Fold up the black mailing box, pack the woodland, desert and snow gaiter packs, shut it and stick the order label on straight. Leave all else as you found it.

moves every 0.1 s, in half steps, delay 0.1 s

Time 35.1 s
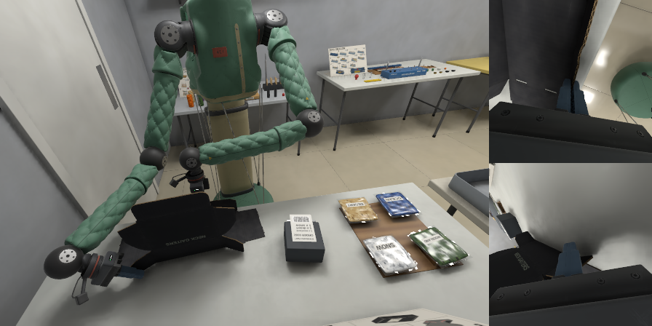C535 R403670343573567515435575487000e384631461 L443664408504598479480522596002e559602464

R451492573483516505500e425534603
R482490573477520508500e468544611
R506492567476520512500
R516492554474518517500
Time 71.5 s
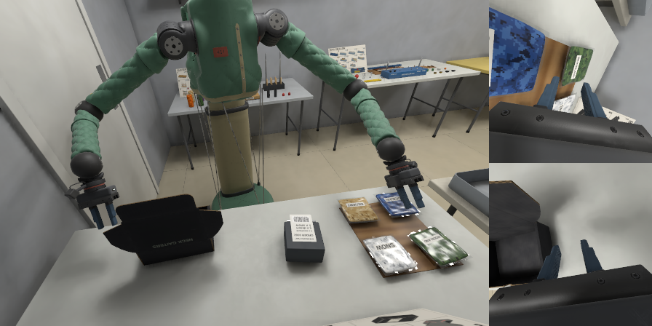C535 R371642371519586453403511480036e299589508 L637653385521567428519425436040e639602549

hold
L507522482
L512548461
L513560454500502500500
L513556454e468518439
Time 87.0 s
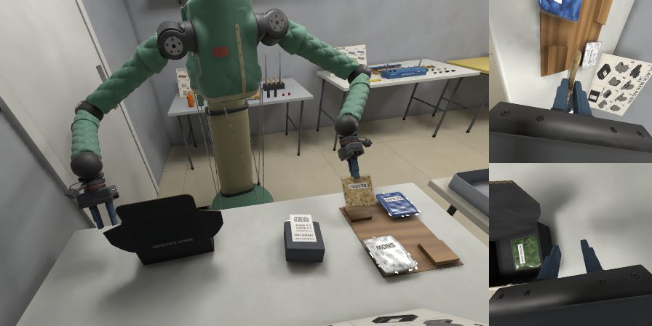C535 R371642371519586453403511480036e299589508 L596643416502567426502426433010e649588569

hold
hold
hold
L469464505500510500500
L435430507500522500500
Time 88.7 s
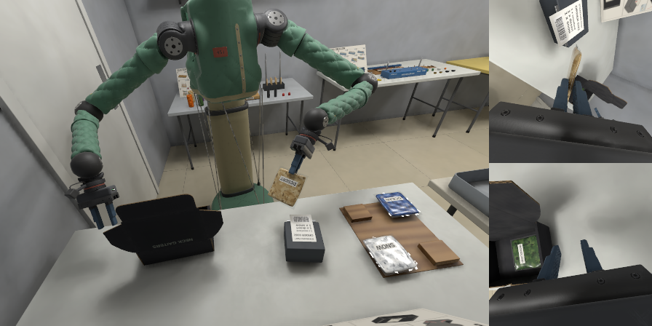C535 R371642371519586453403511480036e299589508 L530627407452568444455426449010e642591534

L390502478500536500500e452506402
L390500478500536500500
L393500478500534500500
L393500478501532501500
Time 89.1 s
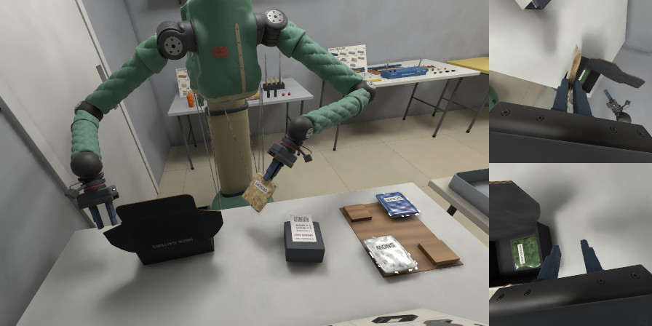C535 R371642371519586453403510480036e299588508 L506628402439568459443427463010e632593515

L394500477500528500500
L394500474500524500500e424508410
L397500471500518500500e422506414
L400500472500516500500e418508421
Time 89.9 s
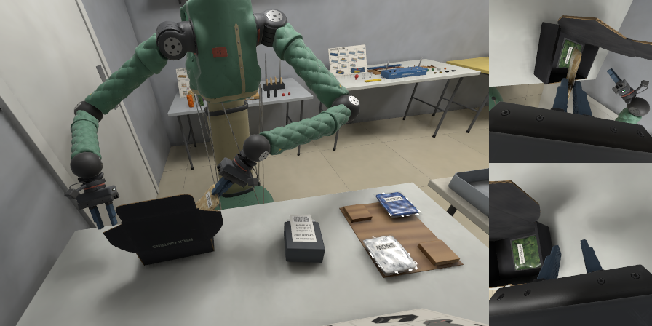C535 R371642371519586453403511480036e299589508 L461629389430568480434427481010e601597481

L400500469499510501500e399500439
L401504470497510500500
L406520472499508499500
L417544477500506500500
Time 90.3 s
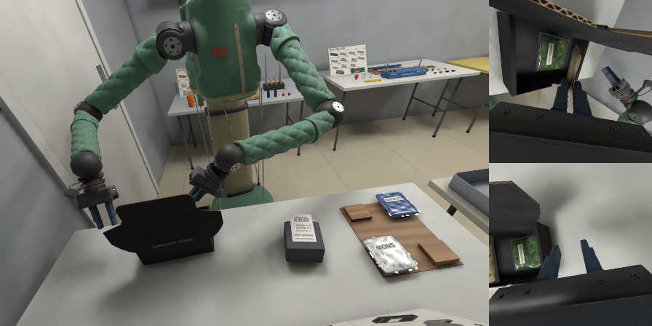C535 R371642371519586453403511480036e299588508 L438631382429568485433427486010e581597469

L431568486
L446582491e422530494
L469578497
L489560500499500501540
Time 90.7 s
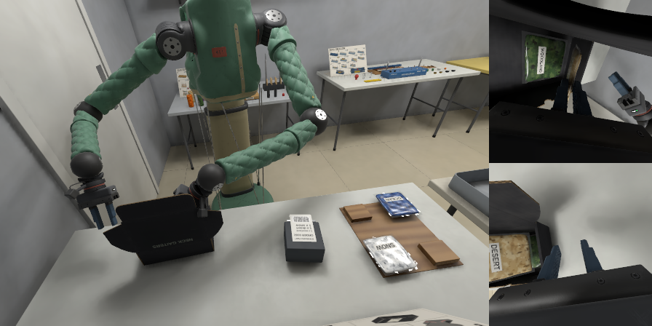C535 R371642371519586453403511480036e299588508 L424646378428568487433427488010e564602465

L503544503498500507540
L510534504497498511540
L508532503499498499540
L504532504503500483534
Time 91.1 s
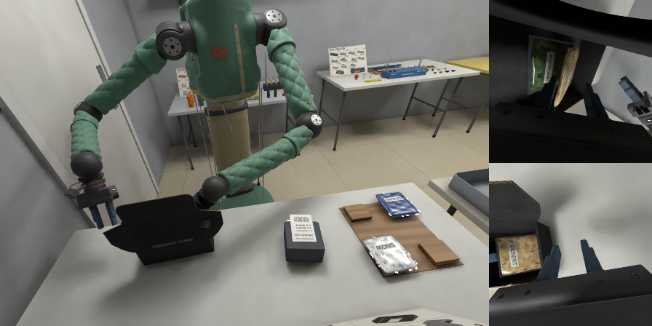C535 R371642371519586453403511480036e299588508 L425656378425565486436424488050e561608469

L506530503503500477500
L513532504503500480500e481480477
L517512506503500489500
L518488505
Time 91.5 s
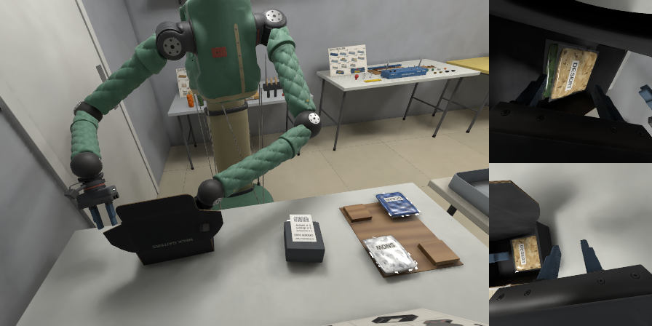C535 R371642371519586453403511480036e299589508 L426663379435575488426434486079e558605466

L514486506
L507492504
hold
hold
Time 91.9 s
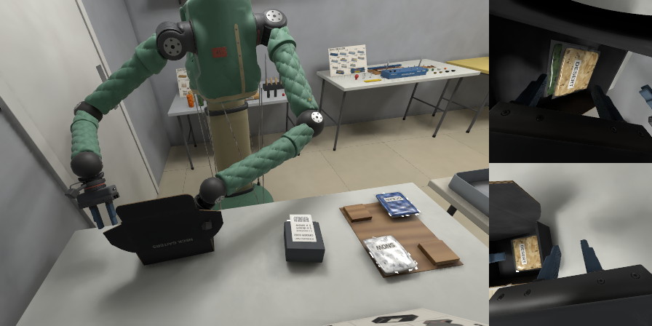C535 R371642371519586453403510480036e299588508 L428662379435575488426434486079e561604466

hold
hold
L517444506
L535392510e544460485
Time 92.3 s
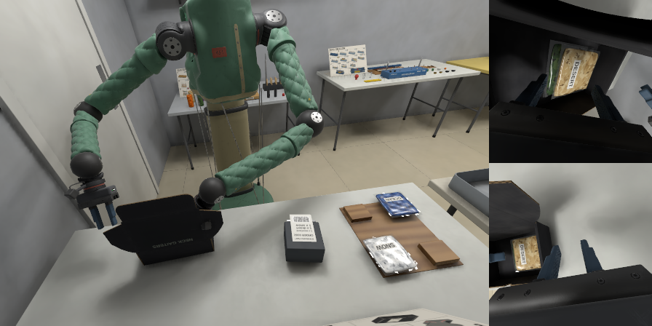C535 R371642371519586453403511480036e299589508 L428661379436576489426435486079e561604466

L566388519497494500500e574458496
L591412531497484500490e594474520
L611446540499472501500e605498548
L622466546497460503476e608512568
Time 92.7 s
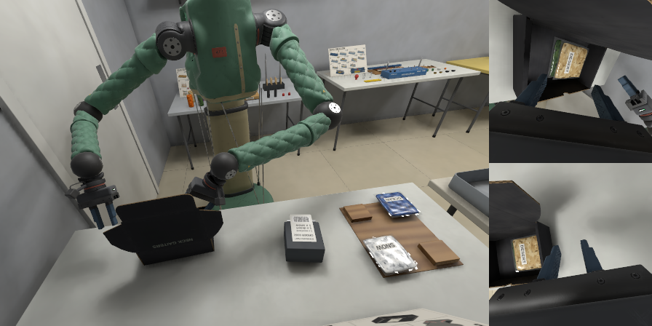C535 R371642371519586453403511480036e299588508 L443640384437575482427434481071e578597467

L624482550497450503500
L626488550496444504490
L629492545496444504500
L630494536496448504495e565534599
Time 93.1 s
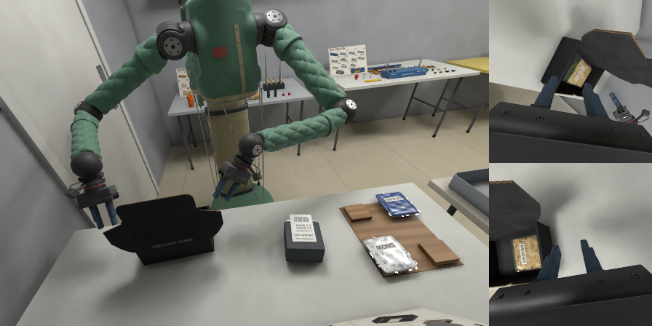C535 R371642372519586453403511480036e299588508 L470637393446573458440432458045e601602486

L635498525497452503500e562522593
L637502515496458501500e555514586
L634504504496464501500e548506576
L637506495499466501500e547498569
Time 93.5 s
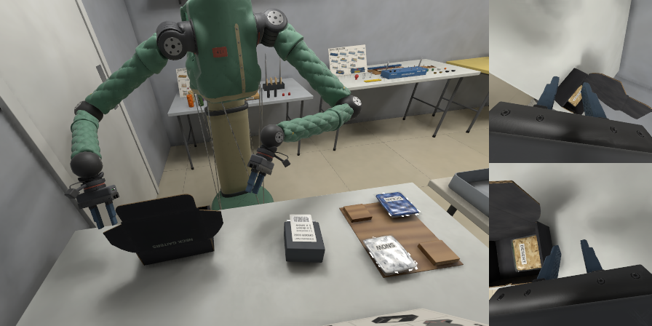C535 R371642371519586453403511480036e299589508 L499637398462571441458430442040e616607507

L633504491499470501500e544492560
L633506491497470500500e542488557
L636506491496470501500e537488556
L636508491497470503500e534488553
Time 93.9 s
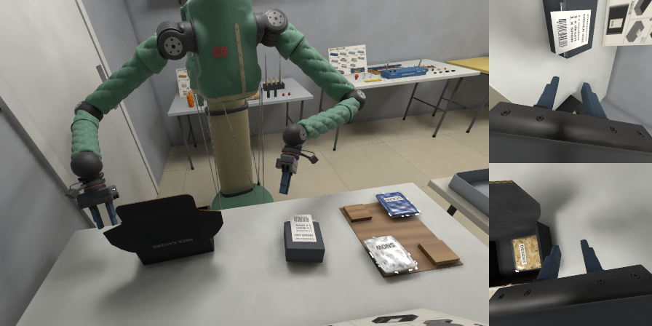C535 R371642371519586453403511480036e299589508 L527638395476570433473429435040e626606522

L633506491497472500500e529488544
L633506491497472500500e526486541
L632506489497472500500e522486537
L633506491499470501500e519488534
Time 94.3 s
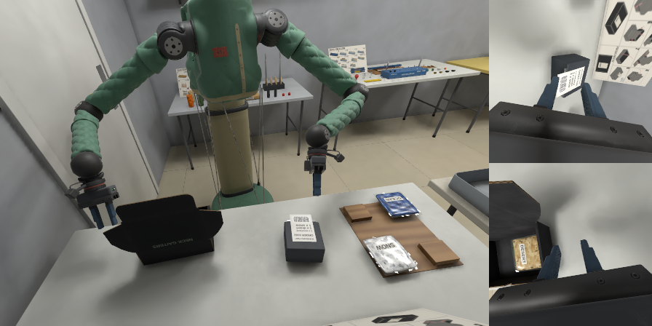C535 R371642371519586453403511480036e299589508 L556640393490569428488427433040e634602534

L636504491497470503500e516490531
L635506489496472501500e514492526
L626514486497472500500e508496514
L615522478497474500500e499502501
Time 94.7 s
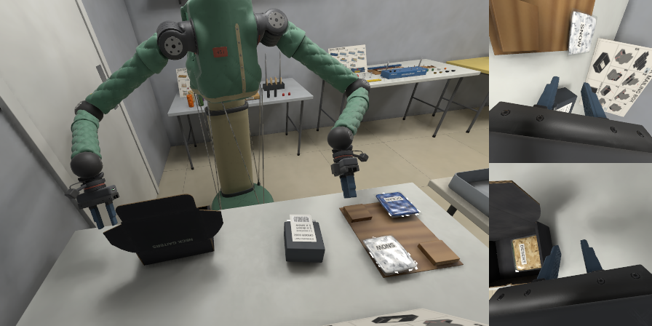C535 R371642371519586453403511480036e299589508 L585642390504567426503426433040e639599543

L580542462499484501500
L542558451500492500500
L513542465
hold
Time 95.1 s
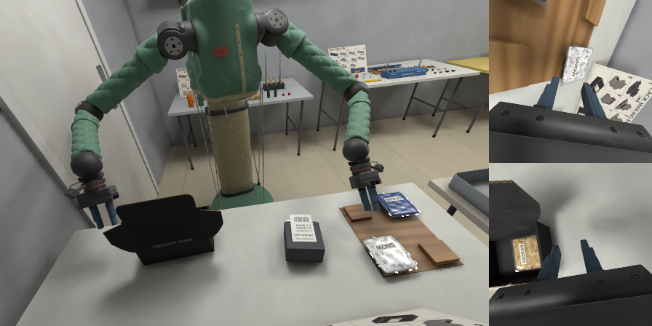C535 R371642371519586453403511480036e299589508 L599653381512567427511426434040e637601540

L499496501
hold
hold
hold
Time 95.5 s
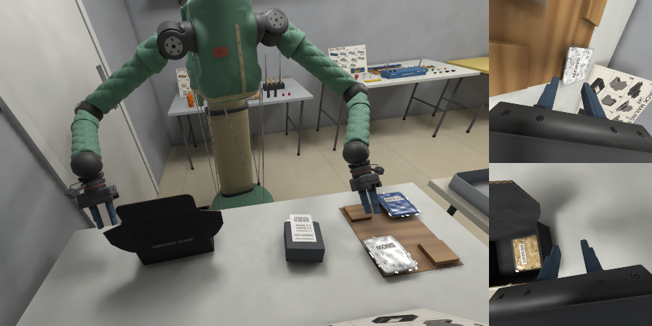C535 R371642372519586453403511480036e299588508 L599653381512567427510426434040e636603539

L500500500
hold
hold
hold
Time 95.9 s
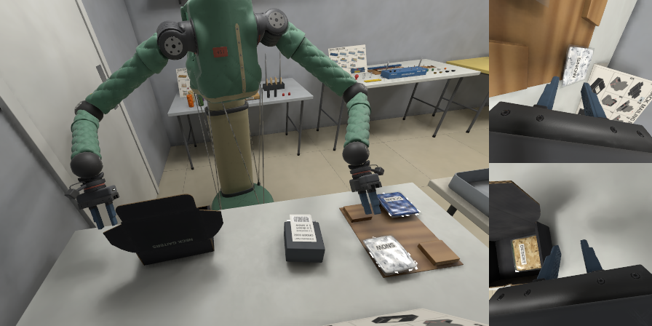C535 R371642371519586453403511480036e299589508 L599653380512567427510426434040e635603539

L503522483
L505548462e471520459
L505560453e465522450
L508554453e465520450
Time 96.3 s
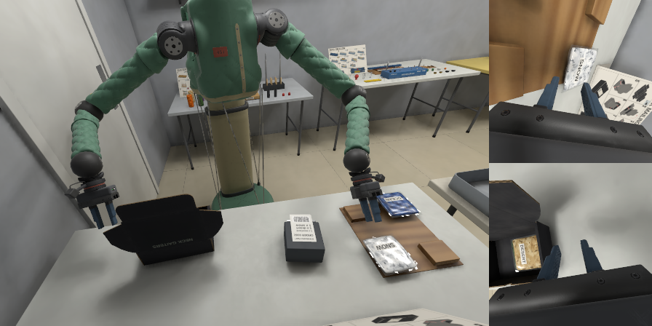C535 R371642372519586453403511480036e299589508 L599660375512567427510426434040e633605536

L508542459
L508524465
L506510469
L506502475500502500460
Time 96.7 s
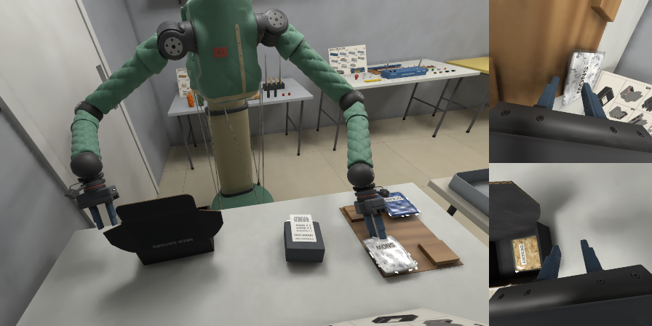C535 R371642371519586453403511480036e299589508 L601668365512567427510426434040e627608527

L504496487
L501490499
L500486503
L501488504
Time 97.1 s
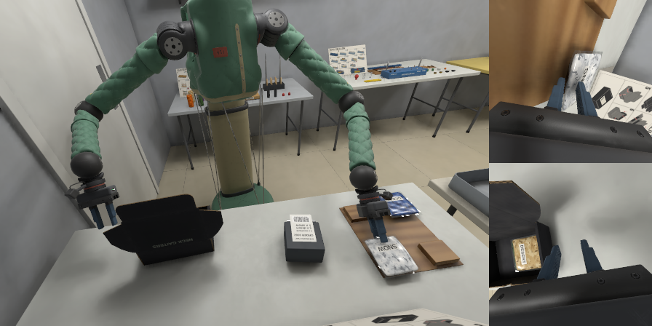C535 R371642371519586453403511480036e299589508 L601667363511567426510425434021e626608524

L500486506
L500484506e502490490
L498470510e510484493
L498452516e516480499
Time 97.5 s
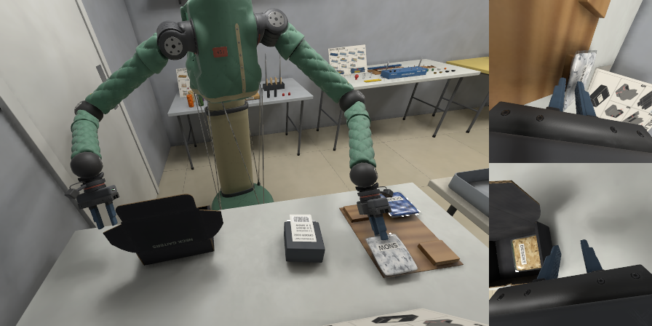C535 R371642371519586453403511480036e299589508 L601664363511566426510425434017e626607525

L500436520e520478503
L498426521e523474503
L498424521e523474503
L497428520e520476500
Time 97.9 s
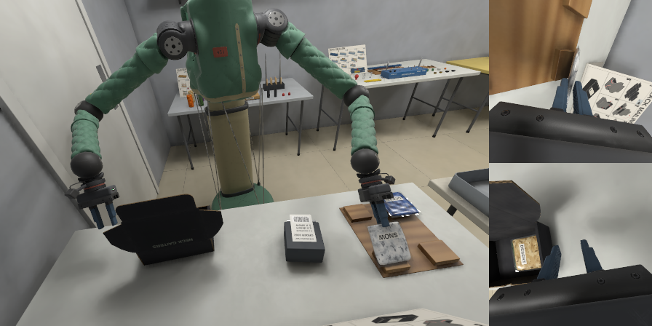C535 R371642371519586453403511480036e299588508 L601652366511566426510425434011e632602527

L500454511e510484496
L501482504e500496492
Le494502491
hold
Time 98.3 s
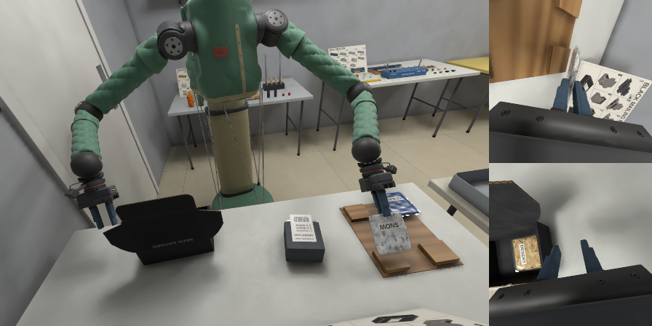C535 R371642371519586453403511480036e299589508 L600643368511567427510426433010e635599529

hold
hold
L501496504
hold
hold
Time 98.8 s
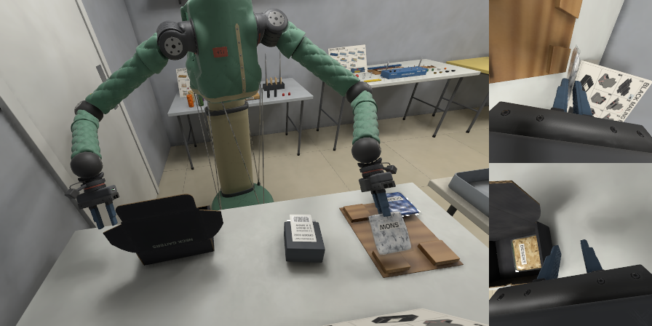C535 R371642371519586453403511480036e299589508 L600643369511567427510426434010e635599529

hold
L469462505500512500500
L435430510500524500500e514470483
L418420513500530500500e517464480
L411430517500532500500e513468479
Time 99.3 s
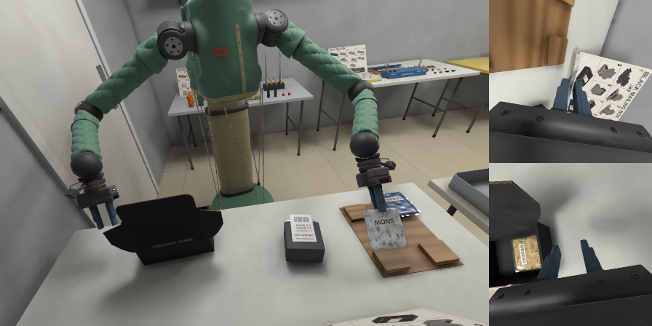C535 R371642371519586453403511480036e299588508 L594636369505567426504426433010e637595528

L402450522500534500500e506478480
L393470528500538500500e500486480
L391488534501538501500e497492480
L388498536501538501500e492496477
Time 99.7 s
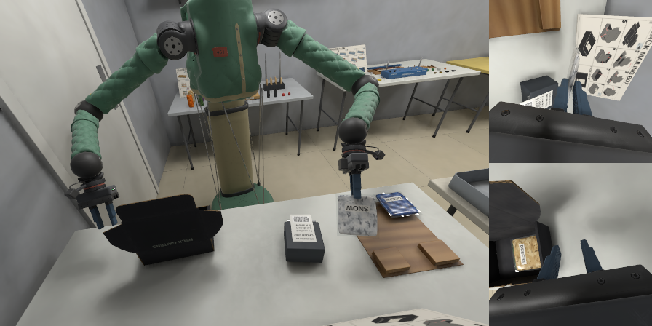C535 R371642371519586453403511480036e299589508 L573625373487567427487426434010e639590526

L388502536500538500500e489500474
L388502536499540501500e486500469
L388504536501540501500e484502466
L388504536501538501500e481500460
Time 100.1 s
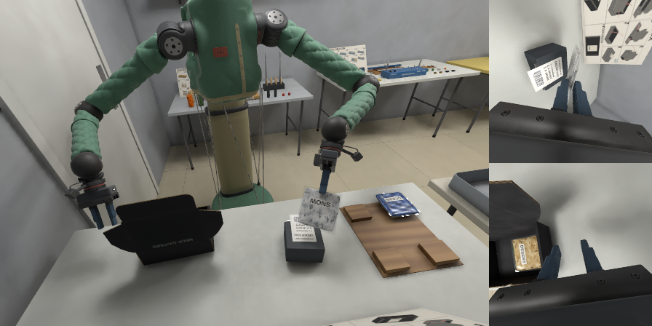C535 R371642371519586453403511480036e299589508 L549625381468567433469426440010e638590522

L389504538500538500500
L388504536500538500500
L389502538500538500500
L390502536501538501500e466502444
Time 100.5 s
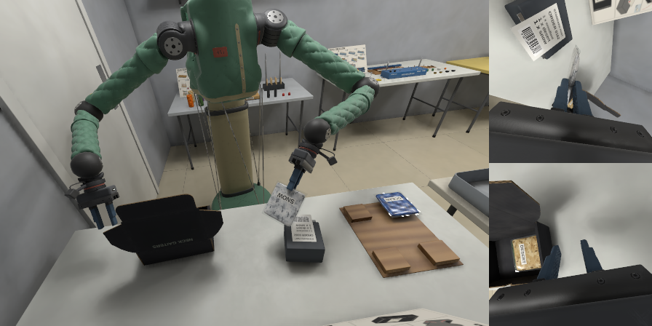C535 R371642371519586453403511480036e299589508 L525627388451568445454426451010e634590514

L391502534501536501500e461502440
L389502529500534500500e453506434
L388502519500532500500
L391500508500528500500
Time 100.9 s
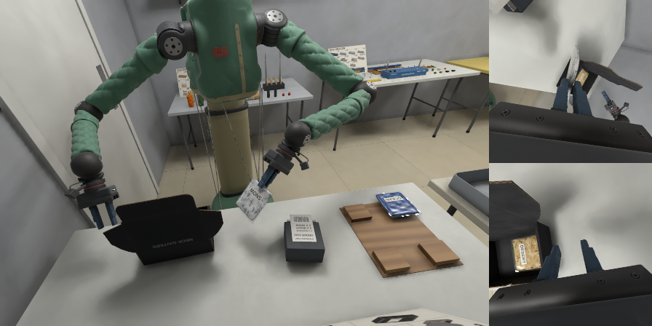C535 R371642371519586453403511480036e299589508 L501628395438568461442427464010e627591503

L391500500500524500500
L390500490500522500500e419508422
L393498478500518500500e415504421
L397498471500514500500e409504424
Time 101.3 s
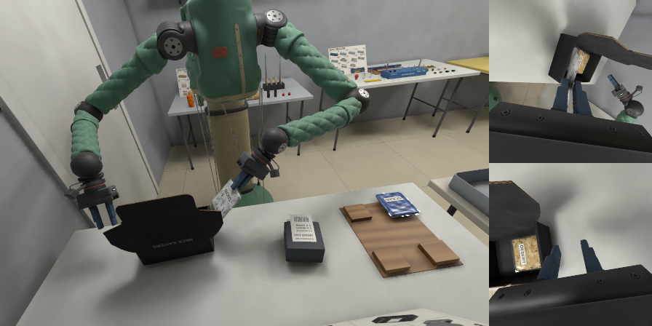C535 R371642371519586453403511480036e299588508 L477629394432568473436427476010e613594489

L399500470500512500500e406508429
L400498469500512500500e405504433
L394498469500512500500e396502433
L399500467499512499500e396500439
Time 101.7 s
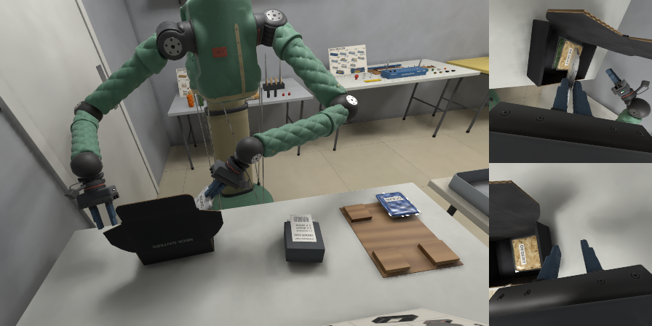C535 R371642371519586453403511480036e299589508 L454630387429568481434427482010e594594474

L403514472499510501500e396506450
L408530474499508501500
L423554480
L439572489
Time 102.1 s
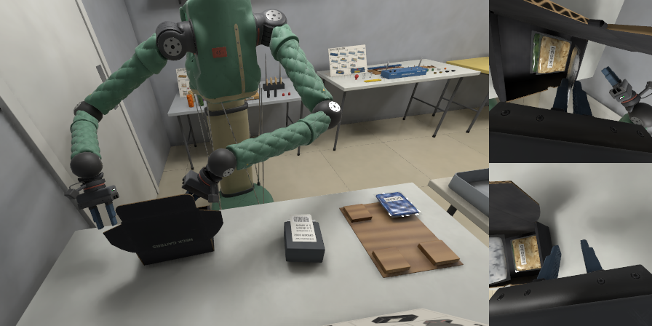C535 R371642371519586453403511480036e299588508 L433634380428568487433427487010e574595464

L463572497
L487556501499500501540
L503544503498500507540e480526514
L507534504497498511540
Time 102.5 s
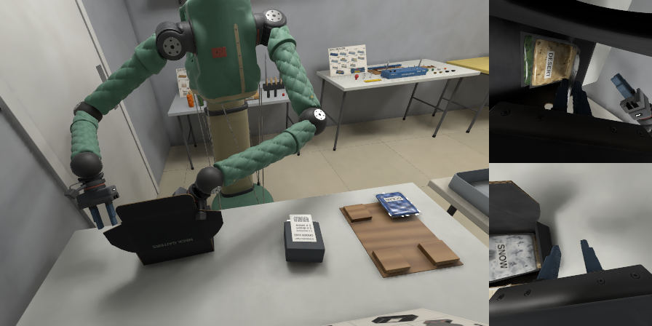C535 R371642371519586453403511480036e299588508 L424648378428568487433427488010e563602465

L508530503500498500540
L506530503502500487540
L507530502502500487525
L513530504502500493500
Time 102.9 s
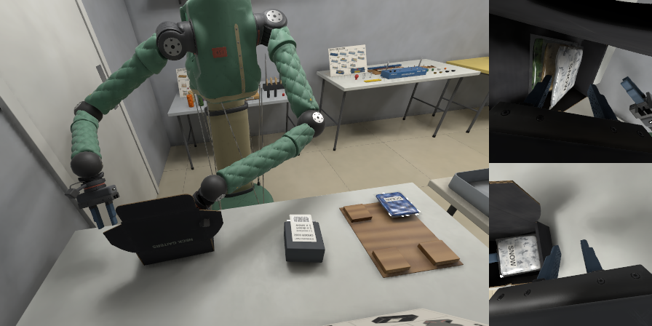C535 R371642372519586453403510480036e299588508 L424656378428568487433427488075e561604466

L520512509501500496500
L521490507
L514486506
L506492503
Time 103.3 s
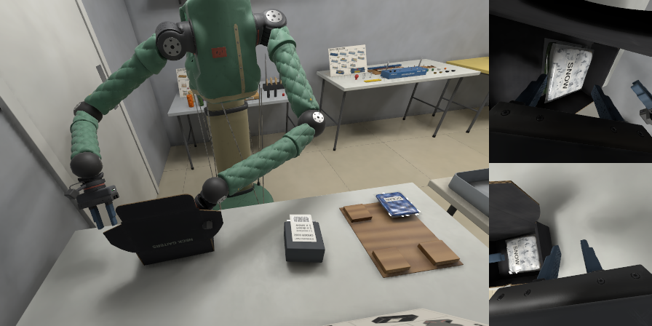C535 R371642371519586453403511480036e299589508 L428659379431571487430429487079e563604467

hold
hold
R551506518506502509500 L517446506e516476488
R598518533508502517500 L535396510497504500491e544456482
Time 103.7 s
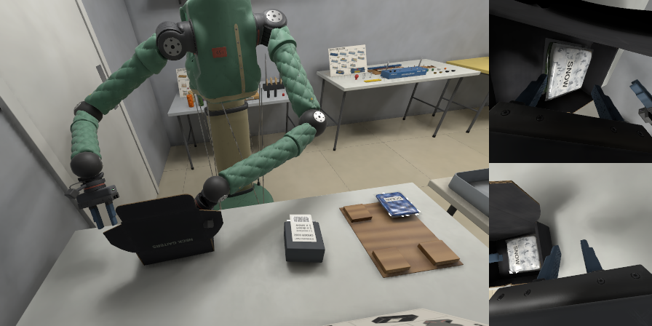C535 R371642371519586453403511480036e299589508 L428659379431571487430429487079e563604467

R615532533507502518500 L559380521483516497500e569448488
R597548526507502513500 L572398537469532494483e578454500
R559556509 L574406537459542492500e579452504
R523560492 L569410531456548492500e569450503
